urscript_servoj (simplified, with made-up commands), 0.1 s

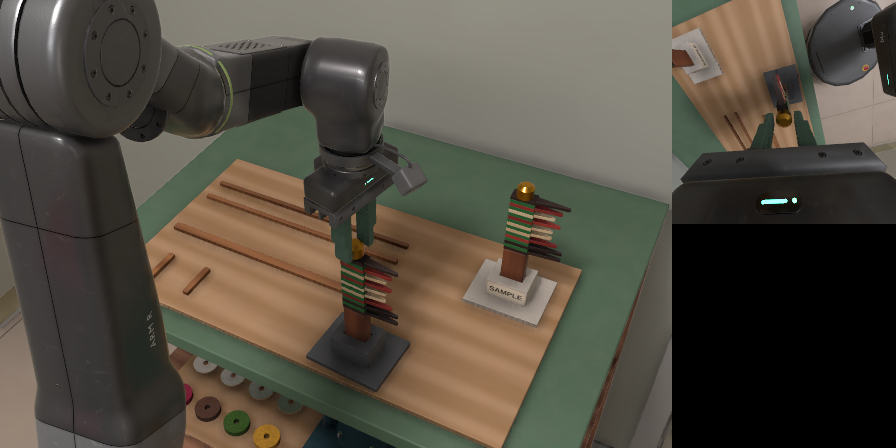R joints 3 21 93 0 66 -69, 470 -85 1033, 0 0 -100, -91 40 0, 28. Torso joints 447. Base. Camera -165 -300 1655, 70 26 -66, 31 -95 -4
servoj([0.0503, 0.3581, 1.6267, 0.0029, 1.1570, -1.2062])
rq_move(189)
set_torso([0.447])
set_base([0.000, 0.000, 0.0000])

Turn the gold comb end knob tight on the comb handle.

servoj([0.0501, 0.3593, 1.6269, 0.0021, 1.1576, -1.6942])
